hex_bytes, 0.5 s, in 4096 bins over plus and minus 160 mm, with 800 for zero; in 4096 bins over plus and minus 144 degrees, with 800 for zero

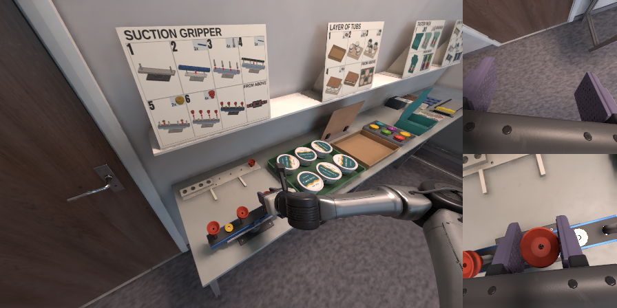R 125 471 308, -27 68 68, 93 0 37, 38. L -472 265 -147, -21 79 58, 97 22 6, 94. Base. Head -24 42. Camera 635, 0 67 75, 100 0 0

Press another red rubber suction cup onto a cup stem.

7E9804826800800800FD6800800800800800800000800800800800800
